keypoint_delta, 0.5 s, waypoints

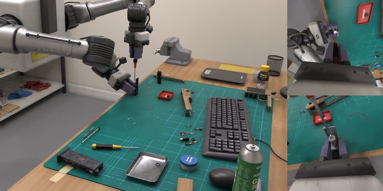R -21 531 1337, 82 42 -39, -43 0 -90, 21. L -14 376 1336, 0 100 1, 74 1 -68, 14. Base. Camera 554, 2 38 92, 100 -5 0

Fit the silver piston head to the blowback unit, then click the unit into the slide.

R501499501493501487503502509 L500507500491499512509500489 B500501500
